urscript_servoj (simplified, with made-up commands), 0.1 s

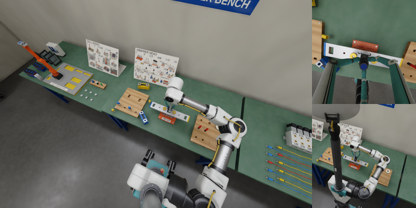R joints 99 14 -80 104 97 -99 -161, 520 88 155, -1 0 -100, -31 -95 0, 26, tips 0 -19 199, 16 9 199, -17 10 199. Torso joints 288. Base. Camera 114 23 974, 43 19 -88, 41 -91 0
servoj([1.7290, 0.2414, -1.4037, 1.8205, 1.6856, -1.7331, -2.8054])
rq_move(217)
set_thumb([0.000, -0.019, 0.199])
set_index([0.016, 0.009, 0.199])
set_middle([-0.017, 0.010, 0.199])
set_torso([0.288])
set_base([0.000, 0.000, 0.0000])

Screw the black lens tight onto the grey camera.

servoj([1.7452, 0.2468, -1.4207, 1.8231, 1.6983, -1.7136, -2.4806])
rq_move(238)
set_thumb([0.000, -0.008, 0.196])
set_index([0.003, 0.001, 0.195])
set_middle([-0.002, 0.001, 0.194])
